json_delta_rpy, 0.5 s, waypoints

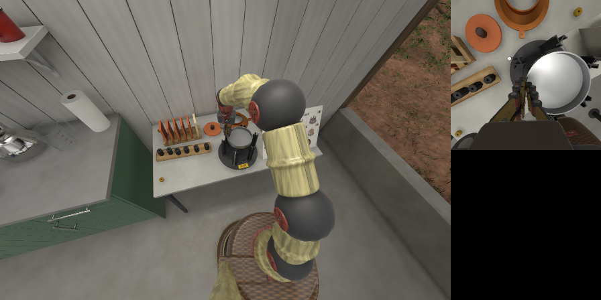R 631 195 198, 4 -6 -100, -18 -98 5, 2. Base. Camera 48 196 922, 54 1 -84, 3 -100 0

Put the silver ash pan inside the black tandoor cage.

{"arm": {"position": {"x": -0.5, "y": 0.2, "z": -104.4}, "rotation": {"roll": -0.8, "pitch": 0.2, "yaw": 0.2}, "grip": 0.00}}
